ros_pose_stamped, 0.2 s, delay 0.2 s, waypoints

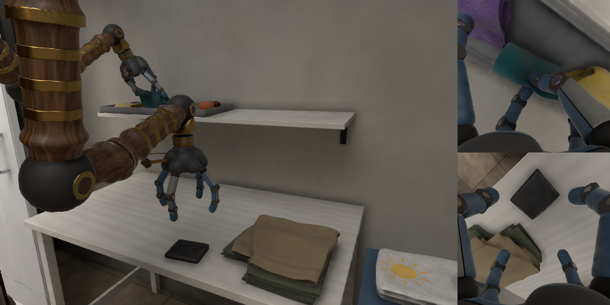R 477 -115 169, 0 0 -100, 99 13 0, 140, tips 0 -80 179, 80 0 179, 0 80 179, -80 0 179. L 873 347 463, 47 -14 -87, -83 25 -50, 4, tips 0 2 177, 116 0 177, -8 -21 177, -115 0 177. Base. Camera -216 -629 545, 85 45 -25, 46 -89 -3
right_pose: {position: {x: 0.4769, y: -0.1146, z: 0.1693}, orientation: {x: -0.660, y: -0.751, z: 0.000, w: 0.001}}
right_gripper: {position: 0.1403}
right_thumb: {thumb_x: 0.0000, thumb_y: -0.0801, thumb_z: 0.1792}
right_index: {index_x: 0.0796, index_y: 0.0001, index_z: 0.1790}
right_middle: {middle_x: 0.0000, middle_y: 0.0798, middle_z: 0.1789}
right_ring: {ring_x: -0.0795, ring_y: -0.0002, ring_z: 0.1790}
left_pose: {position: {x: 0.8733, y: 0.3466, z: 0.4632}, orientation: {x: -0.576, y: 0.776, z: -0.205, w: 0.154}}
left_gripper: {position: 0.0038}
left_thumb: {thumb_x: 0.0000, thumb_y: 0.0020, thumb_z: 0.1774}
left_index: {index_x: 0.1156, index_y: 0.0000, index_z: 0.1767}
left_middle: {middle_x: -0.0083, middle_y: -0.0214, middle_z: 0.1773}
left_ring: {ring_x: -0.1152, ring_y: -0.0001, ring_z: 0.1770}
base: {forward: 0.0000, left: 0.0000, turn_left: 0.000}

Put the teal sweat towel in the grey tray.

right_pose: {position: {x: 0.4769, y: -0.1153, z: 0.1691}, orientation: {x: -0.660, y: -0.752, z: -0.002, w: 0.001}}
right_gripper: {position: 0.1404}
right_thumb: {thumb_x: 0.0000, thumb_y: -0.0799, thumb_z: 0.1792}
right_index: {index_x: 0.0791, index_y: 0.0002, index_z: 0.1790}
right_middle: {middle_x: 0.0000, middle_y: 0.0803, middle_z: 0.1786}
right_ring: {ring_x: -0.0793, ring_y: -0.0001, ring_z: 0.1790}
left_pose: {position: {x: 0.8602, y: 0.3459, z: 0.4446}, orientation: {x: -0.568, y: 0.789, z: -0.190, w: 0.137}}
left_gripper: {position: 0.0000}
left_thumb: {thumb_x: 0.0000, thumb_y: -0.0103, thumb_z: 0.1693}
left_index: {index_x: 0.1157, index_y: 0.0000, index_z: 0.1767}
left_middle: {middle_x: -0.0004, middle_y: -0.0025, middle_z: 0.1676}
left_ring: {ring_x: -0.1153, ring_y: -0.0001, ring_z: 0.1775}
base: {forward: -0.0001, left: 0.0003, turn_left: 0.000}
